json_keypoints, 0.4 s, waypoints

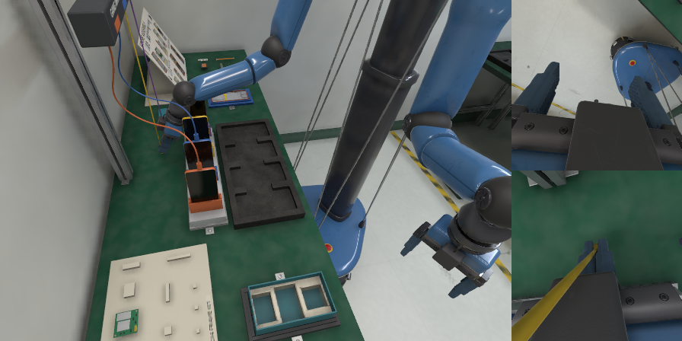R 594 -319 54, 44 -16 -88, -42 -91 -5, 6. L 345 460 182, 0 0 -100, 0 -100 0, 94. Base. Camera 778 426 713, -42 -53 -73, -80 60 3
{"right": {"points": [541.2, -299.6, 159.4, 599.9, -307.4, 54.3, 589.0, -330.7, 53.1]}, "left": {"points": [345.1, 460.3, 302.2, 345.3, 403.3, 182.2, 345.2, 517.3, 182.2]}, "base": [0.0, 0.0, 0.000]}

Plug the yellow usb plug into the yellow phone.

{"right": {"points": [541.3, -299.5, 177.1, 598.9, -309.7, 71.8, 590.3, -328.3, 70.9]}, "left": {"points": [345.0, 460.3, 302.0, 345.3, 403.4, 182.0, 345.1, 517.4, 182.0]}, "base": [0.4, 0.0, 0.000]}
